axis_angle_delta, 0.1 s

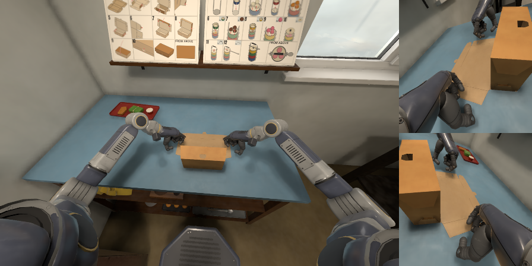R 506 -127 19, -16 14 -98, 67 75 0, 19, tips 17 23 107, 17 71 107, 6 43 75, -10 41 66, -21 39 59. L 506 153 19, -16 -14 -98, -66 75 0, 19, tips 17 -23 106, 17 -71 107, 6 -44 74, -10 -40 66, -21 -39 60. Base. Head 4 48. Camera 112 6 573, 67 5 -74, 7 -100 0

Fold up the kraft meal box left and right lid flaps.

right position: 1.3 0.3 -0.2; rotation: -0.03 -0.33 0.94 9.0; gripper: 1.9; thumb: 0.0 0.0 0.0; index: 0.0 0.0 0.0; middle: 0.0 0.0 0.0; little: 0.0 0.0 0.0
left position: 1.4 -0.4 -0.2; rotation: 0.02 -0.33 -0.95 9.0; gripper: 1.9; thumb: 0.0 0.0 0.0; index: 0.0 0.0 0.0; middle: 0.0 0.0 0.1; ring: -0.1 0.0 -0.1; little: 0.0 0.0 -0.1
base: 0.0 0.0 0.0
